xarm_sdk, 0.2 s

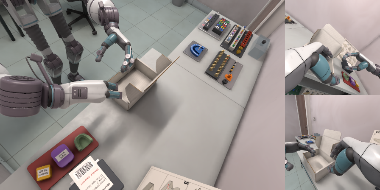R 712 -249 987, -1 59 -80, 82 46 33, 34, tips 22 31 153, 30 86 155, 6 86 154. L 630 -129 973, 28 -93 -25, -96 -28 -5, 87, tips 22 -6 153, 30 -115 155, 6 -113 155. Base. Camera 926 -480 1498, -18 50 -85, 80 58 18
right.set_servo_cartesian([712.0, -249.2, 987.5, 157.7, -29.7, 131.0])
right.set_gripper_position(245)
right.move_thumb(21.5, 31.2, 153.0)
right.move_index(29.8, 85.5, 154.8)
right.move_middle(5.7, 86.2, 154.1)
left.set_servo_cartesian([629.8, -128.8, 972.7, -169.7, -75.2, -83.9])
left.set_gripper_position(624)
left.move_thumb(21.6, -6.1, 153.5)
left.move_index(29.6, -115.1, 155.0)
left.move_middle(5.8, -112.7, 154.7)
base.move(0.0, 0.0, 0.0)

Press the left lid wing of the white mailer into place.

right.set_servo_cartesian([694.5, -238.8, 986.6, 156.3, -22.1, 137.6])
right.set_gripper_position(254)
right.move_thumb(21.6, 29.8, 153.2)
right.move_index(29.8, 85.9, 154.9)
right.move_middle(5.7, 85.8, 153.9)
left.set_servo_cartesian([640.1, -81.3, 972.0, -171.7, -73.0, -81.5])
left.set_gripper_position(492)
left.move_thumb(21.6, -16.1, 153.5)
left.move_index(29.6, -105.1, 155.0)
left.move_middle(5.8, -101.7, 154.7)
base.move(0.0, -0.1, 0.0)
